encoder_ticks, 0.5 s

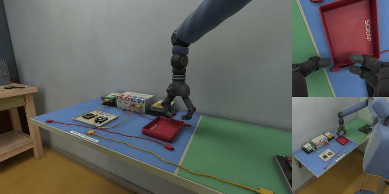R joints 101 78 -124 106 -70 -6 74, 565 -643 57, -4 -4 -100, 74 67 -5, 43, tips 0 -34 158, 15 32 160, -15 32 160. Torso joints 827. Base. Camera -88 -477 332, 97 -2 -26, -1 -100 2
3196,2938,639,3252,1251,1985,2894,43,0,-34,158,15,32,160,-15,32,160,827,0,0,2048

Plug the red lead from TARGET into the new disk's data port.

3152,2944,663,3159,1289,2012,2837,43,0,-34,158,15,32,160,-15,32,160,825,0,0,2048
